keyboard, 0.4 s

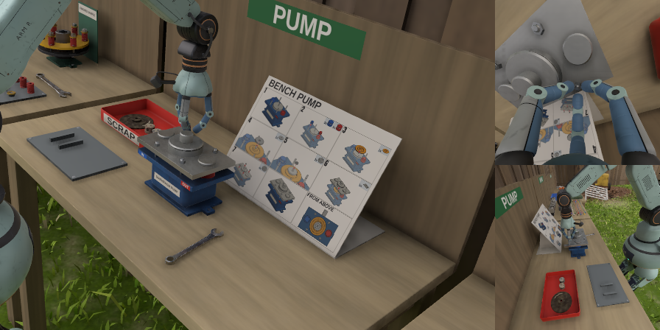R -73 607 1286, 1 100 -8, 31 8 95, 14, tips 0 -15 146, 13 8 147, -13 8 146. Base. Camera 758, 6 48 88, 99 -12 0

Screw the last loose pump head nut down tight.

> f1 q48 j4
